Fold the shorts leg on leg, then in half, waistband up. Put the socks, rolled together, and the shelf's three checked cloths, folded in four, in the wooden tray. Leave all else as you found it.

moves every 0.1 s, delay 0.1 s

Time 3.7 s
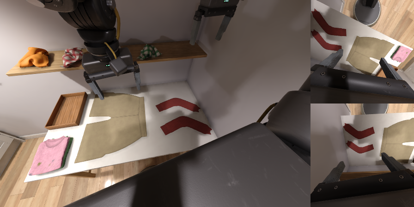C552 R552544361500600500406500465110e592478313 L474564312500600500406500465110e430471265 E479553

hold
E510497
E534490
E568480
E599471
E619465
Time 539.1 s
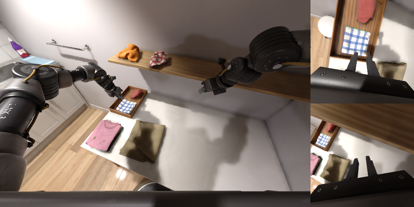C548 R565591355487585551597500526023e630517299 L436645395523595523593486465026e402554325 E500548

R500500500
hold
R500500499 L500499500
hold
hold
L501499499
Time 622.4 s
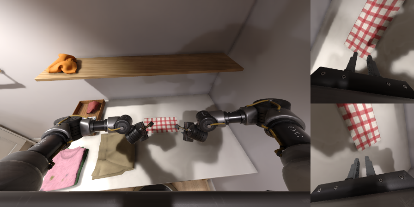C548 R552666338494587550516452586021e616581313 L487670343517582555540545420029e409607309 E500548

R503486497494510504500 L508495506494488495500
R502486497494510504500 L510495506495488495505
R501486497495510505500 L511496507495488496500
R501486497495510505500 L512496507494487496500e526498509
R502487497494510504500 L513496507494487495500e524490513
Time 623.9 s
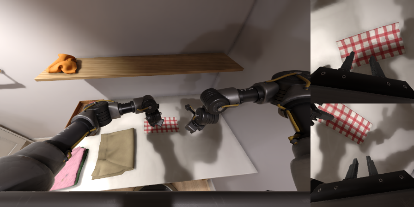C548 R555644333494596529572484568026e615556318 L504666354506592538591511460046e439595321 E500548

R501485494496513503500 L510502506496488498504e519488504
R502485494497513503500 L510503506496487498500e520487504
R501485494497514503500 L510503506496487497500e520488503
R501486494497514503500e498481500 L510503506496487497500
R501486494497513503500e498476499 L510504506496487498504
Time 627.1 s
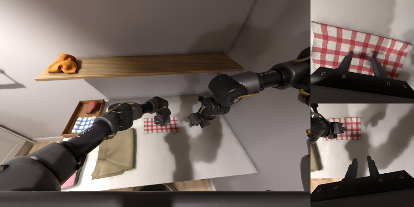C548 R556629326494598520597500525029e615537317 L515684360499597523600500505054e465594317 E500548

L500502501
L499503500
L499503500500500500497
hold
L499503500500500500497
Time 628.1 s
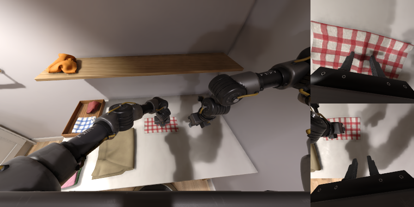C548 R556629327494598520597500525029e615537317 L514685361499598522600500505044e466594317 E500548

L499503500500500500497
hold
L499503500500500500497
hold
L500504500500500500497
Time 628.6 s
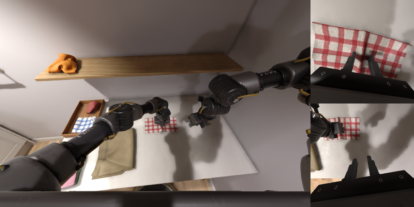C548 R556629327494598520597500525029e615537317 L514685361499597522600500505038e466594317 E500548

hold
L499503500500500500497
hold
L499503500499500500497
hold
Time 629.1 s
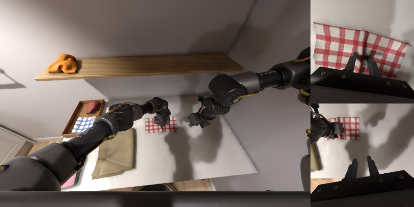C548 R556629327494598520597500525029e615537317 L514685361499597523600500505032e466594317 E500548

L500503500500500500497
hold
L499503500500500500497
hold
L499504500500500500497
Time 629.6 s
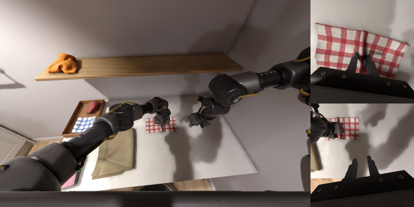C548 R556629327494598520597500525029e615537317 L515685361499597522600500506024e466594317 E500548

hold
L499503499500500500497
hold
L500504500500500500497
hold
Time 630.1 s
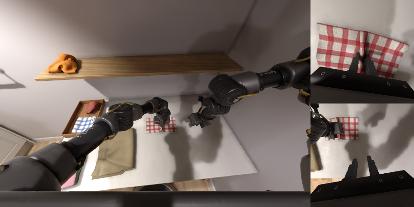C548 R556629327494598520597500525029e615537317 L514685361499597523600500506019e465594317 E500548

L500503500499500500497
hold
R500500501 L499503500500500500497
hold
L499503499500500500497
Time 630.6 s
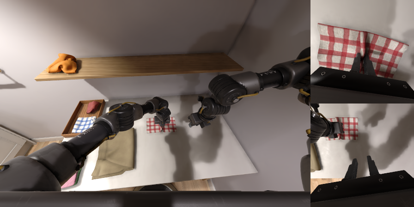C548 R556628327494598520597500525029e615536317 L514685361499597522600500506012e466594317 E500548

hold
L500504500
hold
hold
hold
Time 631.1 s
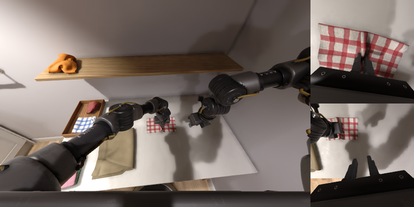C548 R556628327494598520597500525029e615537317 L514685361499597523600500506010e466594317 E500548

L500504500500500500497
L500504500500500500497
hold
L500504499500500500497
hold
hold
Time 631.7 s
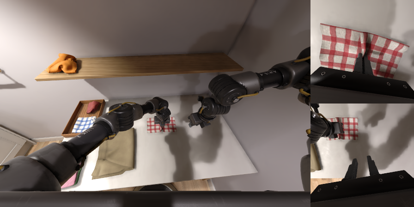C548 R556628327494598520597500525029e615537317 L514685361499597523600500506003e466594317 E500548

hold
L500500500500500500497
L500498500499500500500
L500495500
L500491499500500499504
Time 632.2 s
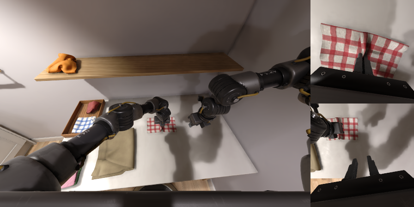C548 R556628326494598520597500525029e615536317 L514684360498597522600500506003e466594317 E500548

L500489499
L499489499
L499489500
L500489500
L501489499
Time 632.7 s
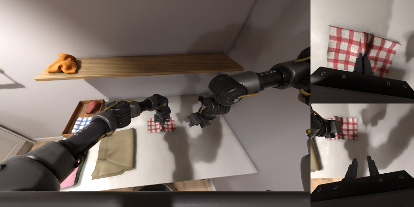C548 R556628327494598520597500525029e615536317 L514679360499597523600499506003e463592319 E500548

L500489499499500500500
L500492499
L500495500
L500497500
hold
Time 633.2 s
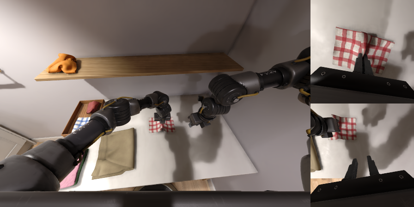C548 R556628327494598520597500525029e615536317 L514674360499598522600500506003e462589320 E500548

hold
hold
L500495500
L500488500
L500481499
L499477499500500501500
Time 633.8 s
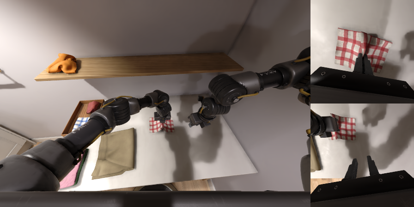C548 R556628326494598520597500525029e615536317 L515671360499598522600499506003e461587322 E500548

L499476499
L499475499e498479508
L499476498501500500500e497477509
L498474499501499500500e497477508
L496474498e496474508
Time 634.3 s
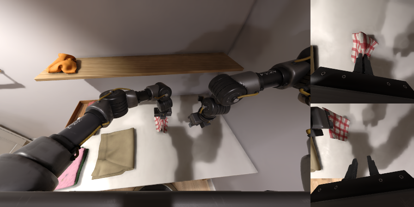C548 R556628326494598520597500525029e615536317 L514659360499597523600500506003e460579325 E500548

L495473497499499500500e494470508
L492475497e494470508
L490479497499498500500e490476506
L488485498e488481505
L486491499e489482505
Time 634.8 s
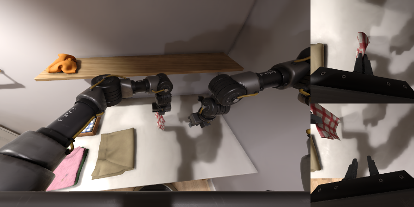C548 R556629326494598520597500525029e615537317 L510645358498597523600500508003e454564329 E500548

L482494499e483484504
L478494498e479485504
L474495498e478483504
L472497498e475482503
L473496499500500500500e476483502
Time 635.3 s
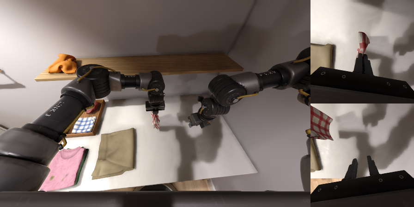C548 R556629326494598520597500525029e615537317 L500642357498597522600500508003e446556331 E500548

Re500500500 L472497499e477484501
L474499499e480486500
L475499499e477489499
L476499499
L475500500
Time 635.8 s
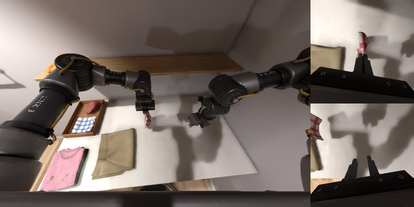C548 R556629327494598520597500525029e615537317 L486641357498597523600500508003e433548331 E500548

L476500501
L475500501
L475500501
L475500501
L475500501
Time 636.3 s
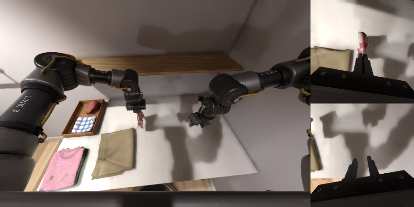C548 R556628326494598520597500525029e615536317 L471641357498597522600500508003e418547329 E500548

L475499502
L476499502
L476500501
L476500501
L475500501
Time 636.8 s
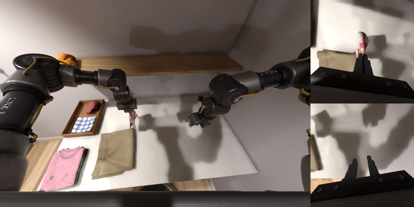C548 R556628326494598520597500525029e615536317 L458640358498597522600500508003e406547326 E500548

L475500501e482496493
L476501502
L476501502
L475502501e478507490
L475501501
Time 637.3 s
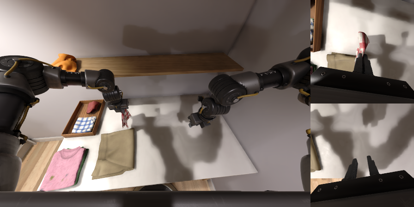C548 R556629326494598520597500525029e615537317 L446641359498597522600500508003e397547323 E500548

L475501502
L476501502
L476502502
L476502502
L476502502
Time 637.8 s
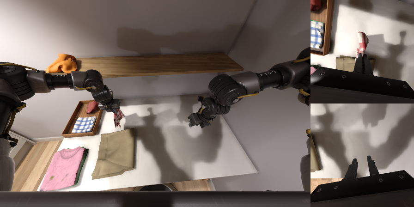C548 R556629326494598520597500525029e615537317 L432642360498597522600500508003e385549316 E500548

L476502501
L476503501
L476503501
L475503502
L476504502
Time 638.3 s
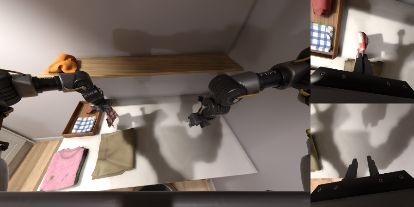C548 R556629326494598520597500525029e615537317 L420644361498597522600500508003e378550311 E500548

L477505501
L476506501e490500491
L476506501
L477506501
L478507501
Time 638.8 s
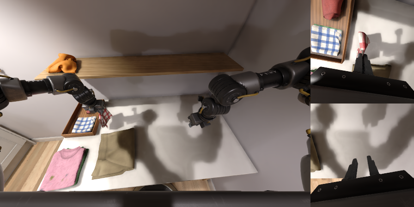C548 R556628326494598520597500525029e615537317 L407646362498597522600500508003e372551306 E500548

L482506501
L488504501
L494502500
hold
hold
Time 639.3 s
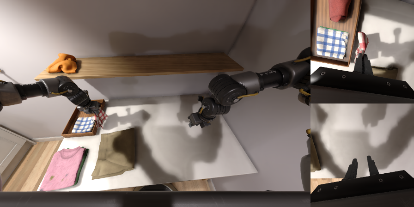C548 R556628326494598520597500525029e615536317 L399649362498597522600500508003e369552302 E500548

hold
hold
hold
hold
hold
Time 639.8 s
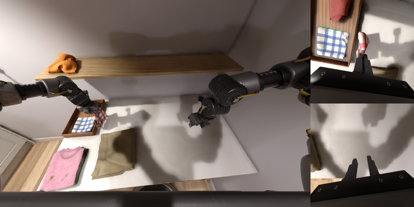C548 R556628326494598520597500525029e615536317 L399649362498597522600500508003e369552302 E500548

hold
hold
hold
hold
hold
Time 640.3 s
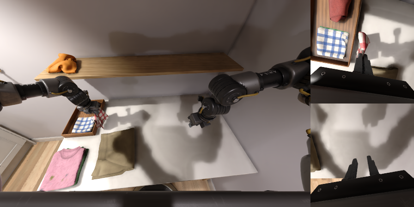C548 R556628326494598520597500525029e615536317 L399649362498597522600500508003e369552303 E500548

hold
hold
hold
hold
L497500500500500499500
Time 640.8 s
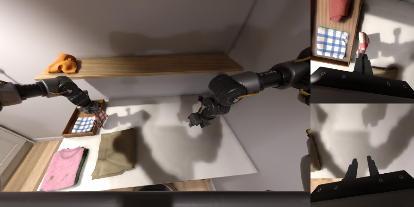C548 R556628326494598520597500525029e615536317 L399649362498597522600500508003e369552303 E500548

L494501500500500498500
L490503499501500496500
L487504498501500495500
L486504498500500495500
L487503498500500496500
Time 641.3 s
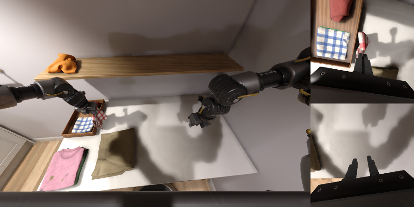C548 R556629326494598520597500525029e615537317 L394650362503597523600495508003e366554299 E500548

L487503499501500496500
L487503499501500496500
L486504498500499496500
L486504498500500497500
L485504499501500497500
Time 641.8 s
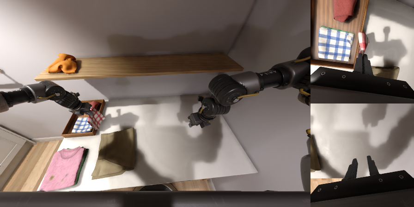C548 R556628326494598520597500525029e615536317 L387652361510597523599488508003e362555294 E500548

L486503499501500497500
L486503499500500497500
L487504498500500497500
L487505498501500496500
L487506499501500496500
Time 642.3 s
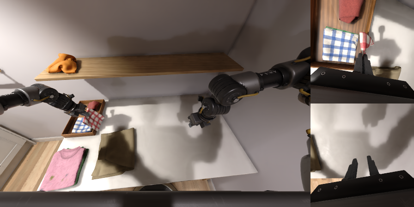C548 R556628326494598520597500525029e615537317 L379655361516596524598481508003e359558290 E500548

L487506499501499496500
L488507498501499496500
L488507498501500496500
L488507498501500496500
L488508498501500496500
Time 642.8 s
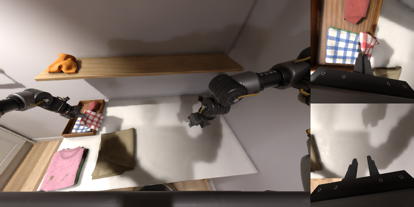C548 R556628326494598520597500525029e615536317 L372659360524594526596474508003e358561288 E500548

L489508499501500495500
L489508499501500495500
L489507499502500495500
L489507498501499495500
L489507498501499495500
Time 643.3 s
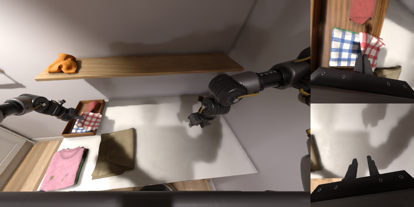C548 R556628326494598520597500525029e615536317 L367662359531591527594466508003e358564287 E500548

L489508499501500495500
L489508499502500495500
L489508499501500495500
L489508498501500495500
L488508498501499495500
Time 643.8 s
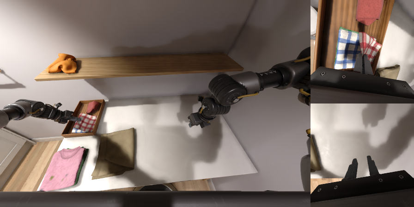C548 R556628326494598520597500525029e615536317 L360667359540587529590456507003e361572289 E500548

L488508499501499496500
L489508499501499496500
L489508499501499496500
L491506499501500496500
L494504499501500497500
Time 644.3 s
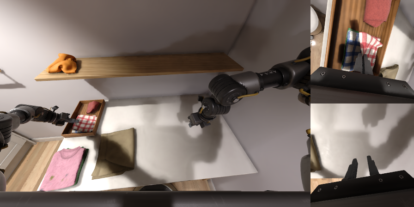C548 R556628326494598520597500525029e615536317 L354671358547583531586449508003e367581293 E500548

L497502500
hold
hold
hold
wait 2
L499501499
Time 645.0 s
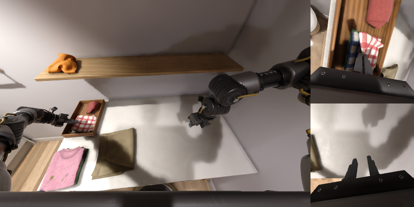C548 R556628326494598520597500525029e615536317 L353672358548582532585447507003e368583293 E500548

L498502499501500501500
L498503499
L498503499
L498504499501499500500
L498503499501499501511
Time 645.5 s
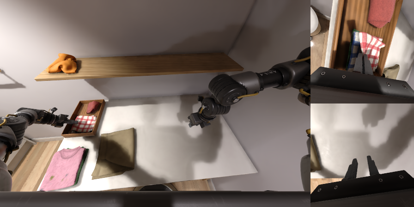C548 R556628326494598520597500525029e615536317 L352674357547582533585448507003e368585293 E500548

hold
hold
hold
L500500500500500500512
hold
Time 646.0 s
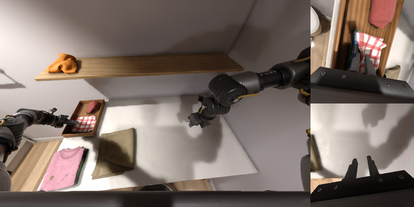C548 R556628327494598520597500525029e615536317 L351674357546582534585449507021e368585292 E500548

hold
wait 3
L497496499
L493491498499500501500
L490486497499500503500
L490484496500500504500
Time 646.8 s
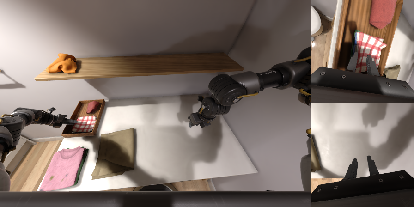C548 R556629326494598520597500525029e615536317 L349671357545583533586450508026e366581291 E500548

L492483495500500504500
L496483496499500504500
L500482497499500505500
L504483498500500506500
L507483498500500507500
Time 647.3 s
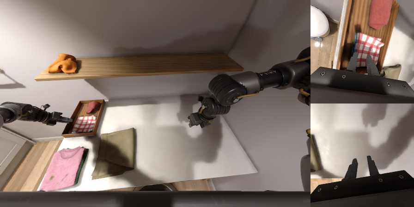C548 R556629326494598520597500525029e615537317 L347662355537587533591459508026e357568285 E500548

L510482498499500507500
L512482499499501507500
L512484499499501506500
L512485499500500506500
L512486500500499506500e495485493
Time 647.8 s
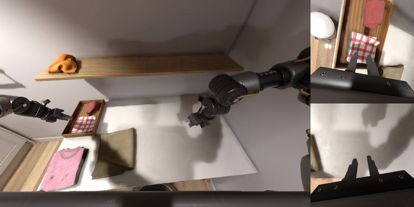C548 R556629326494598520597500525029e615537317 L353653354525591532595471508026e352559278 E500548

L512486499500500506500
L513486499501500506500
L514487500501500506500
L514487500501500506500
L514488500501500506500
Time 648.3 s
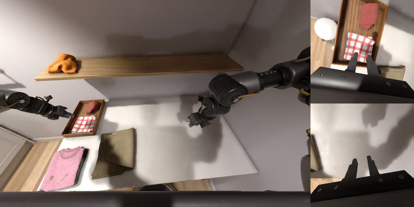C548 R556628327494598520597500525029e615536317 L360646354514593534598482508026e350553275 E500548

L515489500501499506500
L512491500501499505500
L508494500500500503500
L504497500
hold
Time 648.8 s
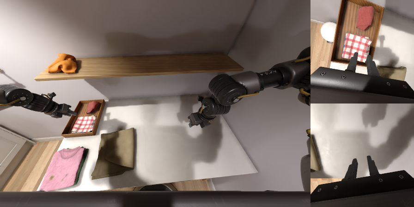C548 R556628327494598520597500525029e615536317 L365642354507593535599489509026e350551274 E500548

L500500500500500500500
hold
R500500500500500500505 L502499499500500500504
L506495497500500501500
R500500499500500500511 L510490493500500502506
L514484488499500503500
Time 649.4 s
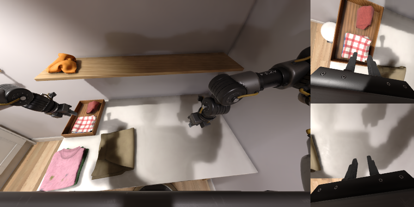C548 R556628327494598520597500525033e615536317 L366641353507594535599490509030e350551274 E500548

R501500499500500500506 L518481485499500504507
R501500500 L521480484499500504500
R500500500500500500505 L522480484499500504507
L522482484498500504500
R500500500500500500506 L522484484498500503506
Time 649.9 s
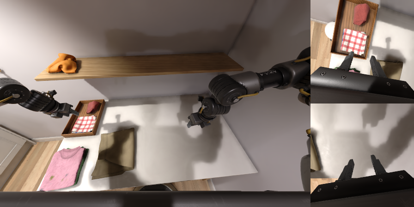C548 R556628326494598520597500525051e615536317 L376631346500594534600497509050e349547271 E500548

L523485483498500502500
R500499500500500500506 L524486482498500501507
L525486482
R500500500500500500506 L525487482498500500507e503489506
L525488482498500499500e505488508
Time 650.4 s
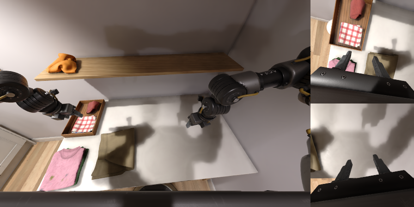C548 R556628326495598520597500525069e615536317 L390622336497595531600500509069e350543273 E500548

R501500500500500500505 L526489481498500499507
L527489481498500500500
R500500500500500500506 L526490481497500500503e510481515
L521493485e510482513
L514496489e506489508
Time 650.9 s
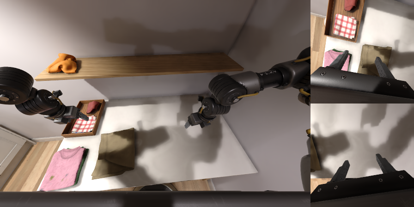C548 R556628327495598520597500525080e615536317 L403616326497596528600500509080e354535279 E500548

L507499494
hold
hold
hold
hold
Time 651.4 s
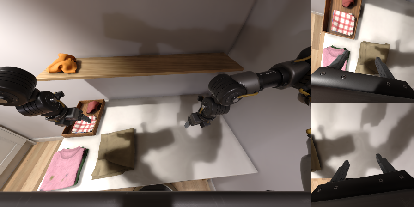C548 R556628327495598520597500525080e615536317 L406616324497596528600500509080e355534281 E500548

hold
hold
hold
hold
hold
